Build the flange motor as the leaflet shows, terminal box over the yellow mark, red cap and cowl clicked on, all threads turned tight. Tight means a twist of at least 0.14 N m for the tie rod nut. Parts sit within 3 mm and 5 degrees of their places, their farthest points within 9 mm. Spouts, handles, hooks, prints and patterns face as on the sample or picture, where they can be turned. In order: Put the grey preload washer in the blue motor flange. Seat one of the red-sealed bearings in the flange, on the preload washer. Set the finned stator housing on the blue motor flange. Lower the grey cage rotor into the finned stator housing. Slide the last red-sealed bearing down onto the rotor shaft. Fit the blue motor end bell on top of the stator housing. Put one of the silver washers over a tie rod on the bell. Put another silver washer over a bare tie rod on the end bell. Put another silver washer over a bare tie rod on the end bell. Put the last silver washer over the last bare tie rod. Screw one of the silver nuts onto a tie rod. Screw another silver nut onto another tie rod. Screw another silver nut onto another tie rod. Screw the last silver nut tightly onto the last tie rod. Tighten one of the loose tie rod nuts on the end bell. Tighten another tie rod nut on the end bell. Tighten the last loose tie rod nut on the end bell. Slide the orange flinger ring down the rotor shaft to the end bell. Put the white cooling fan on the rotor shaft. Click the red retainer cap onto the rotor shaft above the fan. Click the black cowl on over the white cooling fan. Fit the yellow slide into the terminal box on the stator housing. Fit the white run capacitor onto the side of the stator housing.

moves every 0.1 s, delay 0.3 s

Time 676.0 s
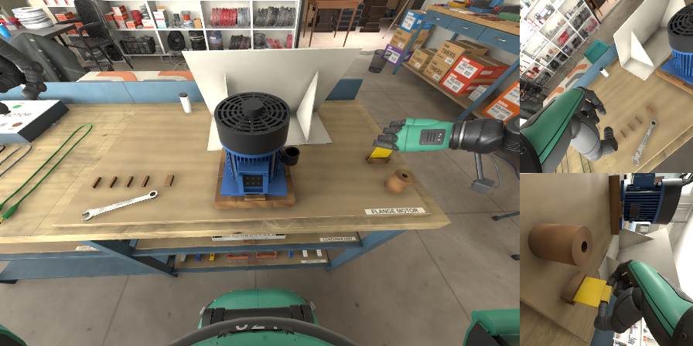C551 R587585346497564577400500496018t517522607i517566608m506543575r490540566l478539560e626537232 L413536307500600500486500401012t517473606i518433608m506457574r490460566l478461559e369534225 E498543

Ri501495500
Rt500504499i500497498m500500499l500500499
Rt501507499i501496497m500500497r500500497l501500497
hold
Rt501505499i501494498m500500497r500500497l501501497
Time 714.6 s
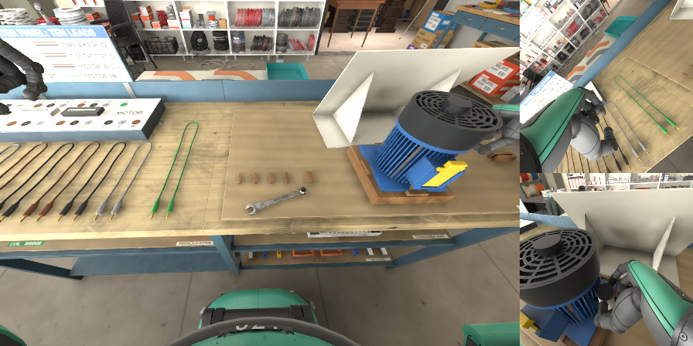C551 R615571330436576488482501598014t518526607i517566608m506545563r490543557l479542552e626534233 L413536307500600500486500401012t517473606i518433608m506457574r490460566l478461559e369534225 E498543

R500502500
R500500500t500521490i505479488
R500500500499500500500t500507497i502492497
Rt500499500i500501500
Rt500498500
Rt500497500i500502500
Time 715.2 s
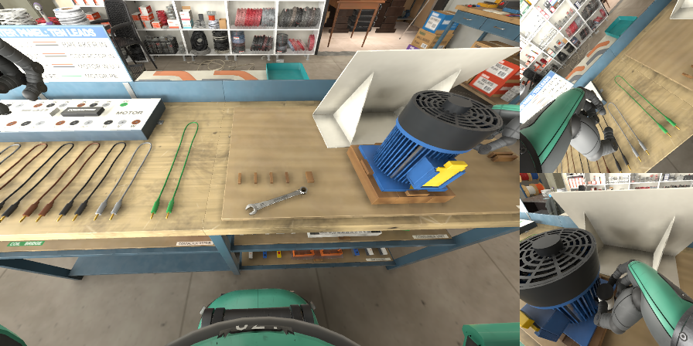C551 R615571330437576488482501598014t519526607i517566608m506545563r490543556l478542551e626534233 L413536307500600500486500401012t517473606i518433608m506457574r490460566l478461559e369534225 E498543

Rt500497500i500502500
Rt499495500i499507500m500500502r500499501l500499501
Rt498494499i499509499m500499506r500499502
Rt498496499i499506499m500498507r500498506l500499504
Rm500499507r500499504
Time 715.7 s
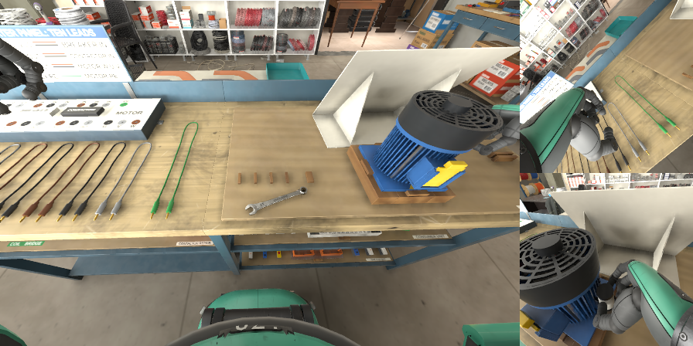C551 R615571330437576487482502598018t519523607i517568608m506545563r490543556l478542551e626534233 L413536307500600500486500401012t517473606i518433608m506457574r490460566l478461559e369534225 E498543

R500499500m500500505r500499507l501499506
R502496500r500499505
R505492500m500501502r500499503l501499504
R509487500r500500502
R512484500l500500501
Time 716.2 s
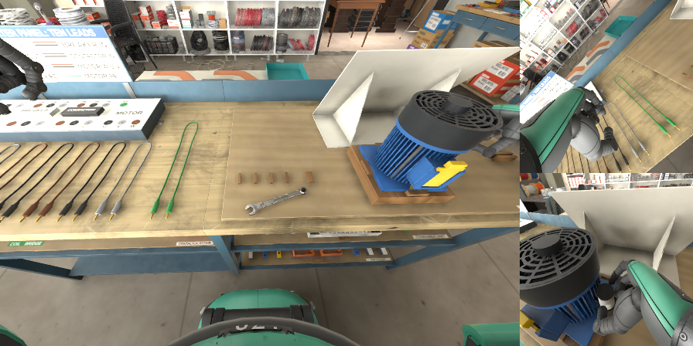C551 R615571330437576487482502598026t517518606i516576607m506543572r490541562l478540556e626534233 L413536307500600500486500401012t517473606i518433608m506457574r490460566l478461559e369534225 E498543

R511485500
R507489500
R503494500
hold
hold
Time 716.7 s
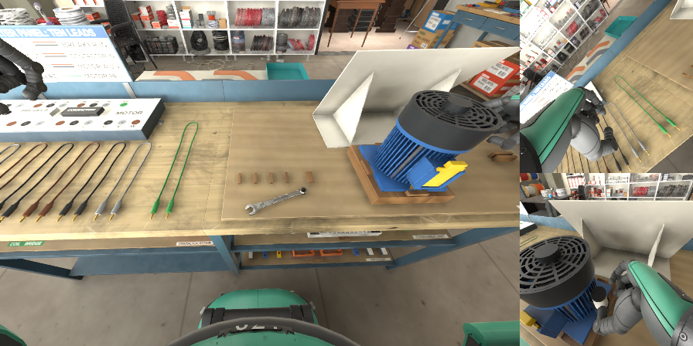C551 R620564330437576487482502598027t517518606i516576607m506544574r490541566l479539560e626534235 L413536307500600500486500401012t517473606i518433608m506457574r490460566l478461559e369534225 E498543

hold
R504500498500500498500
R508500496501499496500
R516499491502498493500
R523499487503497490500
R529498484504497487500
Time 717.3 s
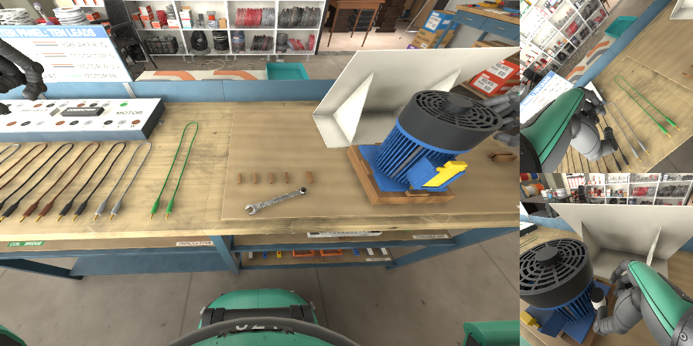C551 R621564330438577487482502598027t517518606i516576607m506544574r490541566l479539560e626534235 L413536307500600500486500401012t517473606i518433608m506457574r490460566l478461559e369534225 E498543

R531499482504496486500
R529499483504496486500
R525499485503497488500
R519498489502498491500
R512499494501498495500
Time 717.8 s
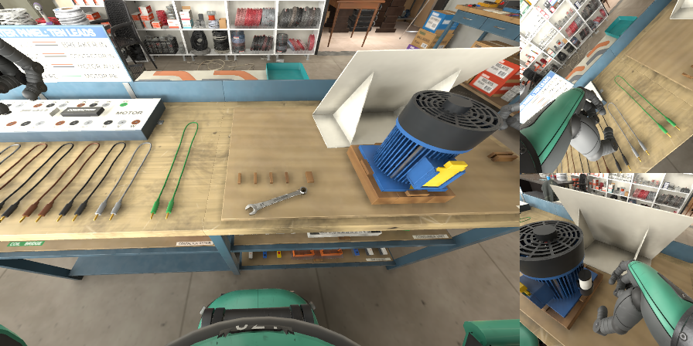C551 R634563323454588489478500597027t517518606i516576607m506544574r490541566l479539560e626533232 L413536307500600500486500401012t517473606i518433608m506457574r490460566l478461559e369534225 E498543

R505500497
R501500499500500499500
hold
hold
R500497496500499499500t499497502i499503501
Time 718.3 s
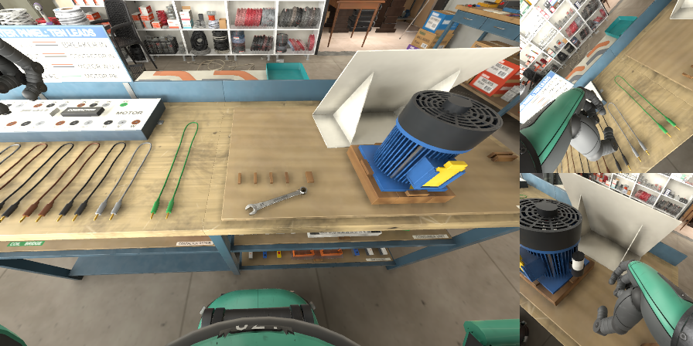C551 R643563319466594491474500596027t517518606i516576607m506544574r490541566l479539560e626533230 L413536307500600500486500401012t517473606i518433608m506457574r490460566l478461559e369534225 E498543

R500493490501498499500t499492509i499508509
R500487480501497497500
R500481471501496496500t499495505e499504479
R500476463502495495500i500501501e498505475
R500474459502494495500e497504475
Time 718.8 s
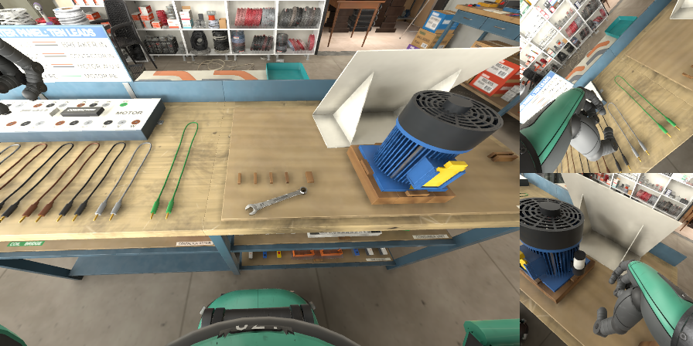C551 R643562317468594491473500596032t516514610i515580611m506544574r490541566l479539560e626533228 L413536307500600500486500401012t517473606i518433608m506457574r490460566l478461559e369534225 E498543

R500475461501494495500e496504478
R500479466501495496500e496504482
R500484476501496497500
R500490485
hold
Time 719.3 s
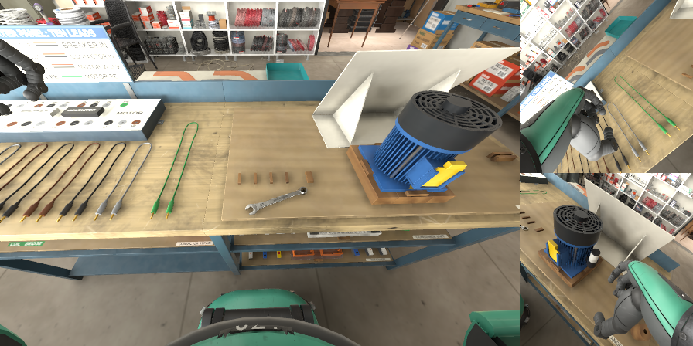C551 R644551298477597492464500593039t515509615i515584616m506544574r490541566l479539560e625535216 L413536307500600500486500401012t517473606i518433608m506457574r490460566l478461559e369534225 E498543

R500499498
R500500500
hold
hold
R500500500500499499500
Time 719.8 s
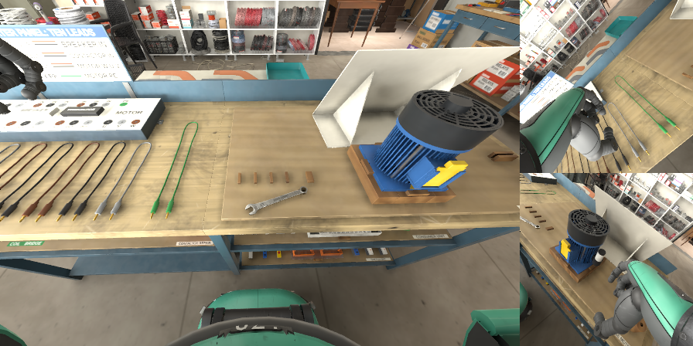C551 R644546291480598492461500592039t515509615i515584616m506544574r490541566l479539560e624535211 L413536307500600500486500401012t517473606i518433608m506457574r490460566l478461559e369534225 E498543

hold
R500499500500500500500
hold
hold
R500500500
hold
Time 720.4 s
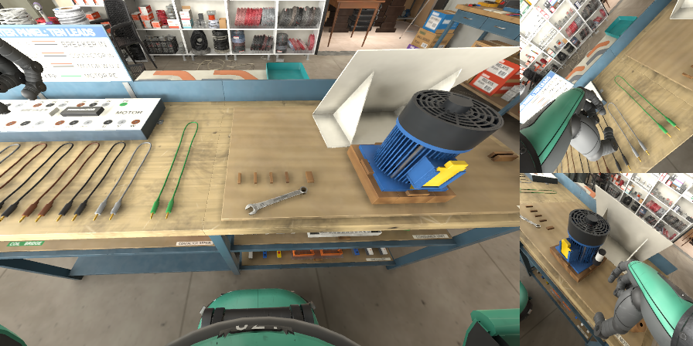C551 R644546291481598492461500592039t515509615i515584616m506544574r490541566l479539560e624535212 L413536307500600500486500401012t517473606i518433608m506457574r490460566l478461559e369534225 E498543

hold
hold
hold
hold
hold
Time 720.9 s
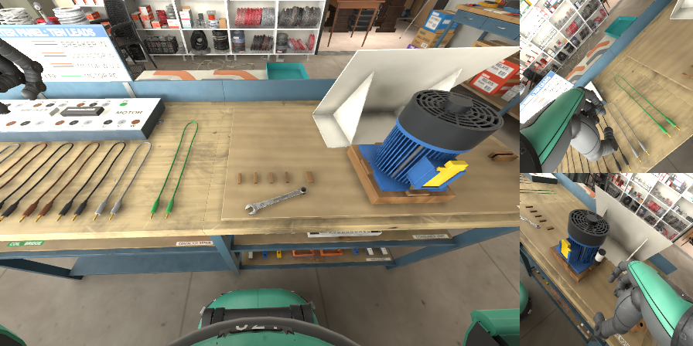C551 R644546291481598492461500592039t515509615i515584616m506544574r490541566l479539560e624535212 L413536307500600500486500401012t517473606i518433608m506457574r490460566l478461559e369534225 E498543

done
